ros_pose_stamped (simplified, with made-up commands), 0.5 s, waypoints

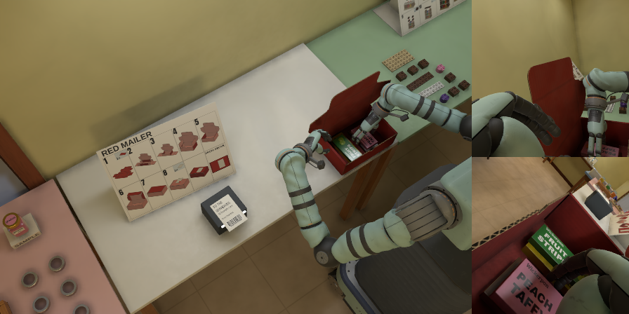R 451 -29 808, 0 0 -100, 0 100 0, 63, tips 13 1 105, 18 77 106, 3 77 105. L 423 206 1006, -22 -65 -73, -74 60 -30, 23, tips 13 -22 104, 18 -57 105, 3 -58 105. Base. Camera -116 890 2404, 42 -26 -87, -54 -84 -1
right_pose: {position: {x: 0.4511, y: -0.0294, z: 0.8084}, orientation: {x: -0.001, y: 1.000, z: 0.000, w: 0.000}}
right_gripper: {position: 0.0634}
right_thumb: {thumb_x: 0.0129, thumb_y: 0.0010, thumb_z: 0.1047}
right_index: {index_x: 0.0178, index_y: 0.0771, index_z: 0.1056}
right_middle: {middle_x: 0.0033, middle_y: 0.0768, middle_z: 0.1051}
left_pose: {position: {x: 0.4228, y: 0.2059, z: 1.0063}, orientation: {x: 0.354, y: -0.860, z: 0.275, w: 0.243}}
left_gripper: {position: 0.0230}
left_thumb: {thumb_x: 0.0131, thumb_y: -0.0218, thumb_z: 0.1043}
left_index: {index_x: 0.0177, index_y: -0.0571, index_z: 0.1050}
left_middle: {middle_x: 0.0034, middle_y: -0.0578, middle_z: 0.1049}
base: {forward: 0.0000, left: 0.0000, turn_left: 0.000}

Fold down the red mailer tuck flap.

right_pose: {position: {x: 0.4514, y: -0.0338, z: 0.8824}, orientation: {x: 0.008, y: 1.000, z: 0.006, w: -0.005}}
right_gripper: {position: 0.0566}
right_thumb: {thumb_x: 0.0130, thumb_y: 0.0060, thumb_z: 0.1047}
right_index: {index_x: 0.0178, index_y: 0.0731, index_z: 0.1056}
right_middle: {middle_x: 0.0033, middle_y: 0.0708, middle_z: 0.1051}
left_pose: {position: {x: 0.4598, y: 0.2012, z: 1.0363}, orientation: {x: 0.442, y: -0.770, z: 0.344, w: 0.305}}
left_gripper: {position: 0.0234}
left_thumb: {thumb_x: 0.0131, thumb_y: -0.0215, thumb_z: 0.1043}
left_index: {index_x: 0.0177, index_y: -0.0573, index_z: 0.1050}
left_middle: {middle_x: 0.0034, middle_y: -0.0580, middle_z: 0.1049}
base: {forward: 0.0000, left: -0.0001, turn_left: 0.000}
